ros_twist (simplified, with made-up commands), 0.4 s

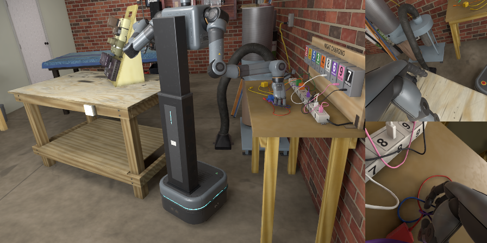R 207 -552 884, 40 20 -89, -75 -48 -45, 10, tips 17 28 108, 26 65 108, 6 44 75, -13 40 67. L 182 521 1141, -21 -4 -98, -92 34 18, 71, tips 17 13 122, 29 -104 124, 6 -44 75, -13 -40 67. Base. Camera -1244 -1138 1438, 66 64 -39, 67 -74 -8

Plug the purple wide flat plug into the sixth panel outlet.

right_twist: {linear: {x: 0.001, y: 0.004, z: -0.011}, angular: {x: 0.00, y: 0.00, z: 0.00}}
right_gripper: {position: 0.010}
right_thumb: {thumb_x: 0.000, thumb_y: 0.000, thumb_z: 0.000}
right_index: {index_x: 0.000, index_y: 0.000, index_z: 0.000}
right_middle: {middle_x: 0.000, middle_y: 0.000, middle_z: 0.000}
right_ring: {ring_x: 0.000, ring_y: 0.000, ring_z: 0.000}
left_twist: {linear: {x: 0.000, y: 0.000, z: 0.000}, angular: {x: 0.00, y: 0.00, z: 0.00}}
left_gripper: {position: 0.071}
left_thumb: {thumb_x: 0.000, thumb_y: 0.000, thumb_z: 0.000}
left_index: {index_x: 0.000, index_y: 0.000, index_z: 0.000}
left_middle: {middle_x: 0.000, middle_y: 0.000, middle_z: 0.000}
left_ring: {ring_x: 0.000, ring_y: 0.000, ring_z: 0.000}
cmd_vel: {linear: {x: 0.000, y: 0.000}, angular: {z: 0.000}}
